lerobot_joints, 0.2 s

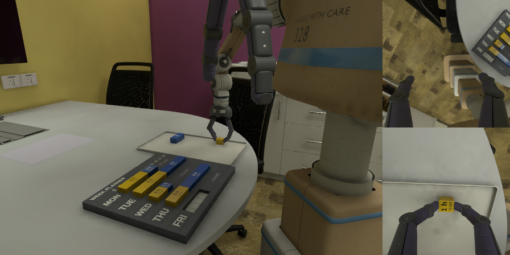R joints 70 97 -125 112 -36 -16 -46, 120 -527 29, 0 0 -100, -79 62 0, 24, tips 0 -21 146, 0 20 146. L joints 128 25 -103 106 -84 33 -101, 358 197 369, 0 0 -100, 0 -100 0, 126, tips 0 75 146, 0 -74 147. Torso joints 544. Base. Camera 454 455 399, -20 -93 -30, -98 21 -1
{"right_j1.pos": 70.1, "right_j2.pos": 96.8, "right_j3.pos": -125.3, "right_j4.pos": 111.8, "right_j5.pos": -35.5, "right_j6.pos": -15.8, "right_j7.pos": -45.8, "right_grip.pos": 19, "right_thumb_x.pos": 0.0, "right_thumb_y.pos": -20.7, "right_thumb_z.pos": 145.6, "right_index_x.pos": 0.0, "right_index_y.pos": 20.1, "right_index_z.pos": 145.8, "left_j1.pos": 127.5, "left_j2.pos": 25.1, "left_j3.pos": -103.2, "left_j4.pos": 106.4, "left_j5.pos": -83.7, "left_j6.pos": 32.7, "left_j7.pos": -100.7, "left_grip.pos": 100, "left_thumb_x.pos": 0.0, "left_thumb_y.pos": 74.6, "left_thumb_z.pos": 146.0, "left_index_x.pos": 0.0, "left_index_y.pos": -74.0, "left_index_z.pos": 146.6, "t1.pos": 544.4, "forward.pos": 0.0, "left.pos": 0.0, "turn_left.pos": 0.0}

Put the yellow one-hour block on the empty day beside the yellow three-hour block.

{"right_j1.pos": 70.8, "right_j2.pos": 98.6, "right_j3.pos": -123.3, "right_j4.pos": 113.5, "right_j5.pos": -38.4, "right_j6.pos": -16.0, "right_j7.pos": -45.7, "right_grip.pos": 7, "right_thumb_x.pos": 0.0, "right_thumb_y.pos": -4.2, "right_thumb_z.pos": 139.0, "right_index_x.pos": 0.0, "right_index_y.pos": -3.9, "right_index_z.pos": 136.2, "left_j1.pos": 127.6, "left_j2.pos": 25.1, "left_j3.pos": -103.2, "left_j4.pos": 106.5, "left_j5.pos": -83.7, "left_j6.pos": 32.7, "left_j7.pos": -100.7, "left_grip.pos": 100, "left_thumb_x.pos": 0.0, "left_thumb_y.pos": 74.6, "left_thumb_z.pos": 146.0, "left_index_x.pos": 0.0, "left_index_y.pos": -74.0, "left_index_z.pos": 146.6, "t1.pos": 544.4, "forward.pos": 0.0, "left.pos": 0.0, "turn_left.pos": 0.0}
